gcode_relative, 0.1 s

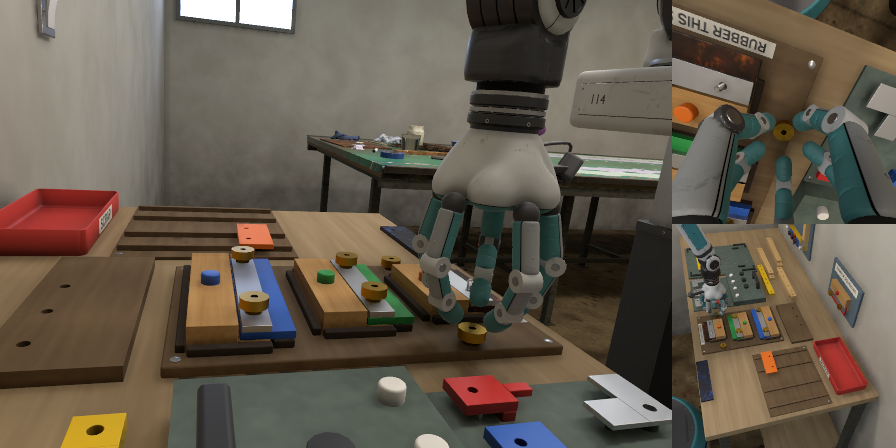R 443 177 39, 0 0 -100, 57 82 0, 40, tips 0 -28 147, 27 -9 147, 17 23 146, -17 23 147, -27 -9 147. Base. Camera 672 543 195, -24 -94 -23, -97 23 8

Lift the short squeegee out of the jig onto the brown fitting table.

G91 G1 X-0.4 Y0.1 Z9.6 A0.0 B0.0 C0.0 S40.5
